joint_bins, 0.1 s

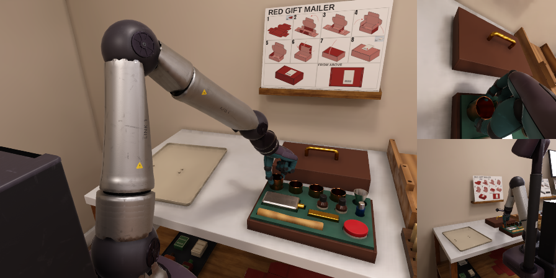R joints -10 22 -35 110 17 16 -2, 533 -170 72, 0 0 -100, 86 -52 0, 21, tips 14 21 124, 15 70 125, 7 45 63, -11 43 56, -22 42 51. Torso joints 569. Base. Camera -203 -313 521, 82 42 -39, 42 -90 -7

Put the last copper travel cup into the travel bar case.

129 129 129 129 129 127 128 16 128 128 128 128 128 128 128 128 128 128 128 128 128 128 128 128 128 128 128
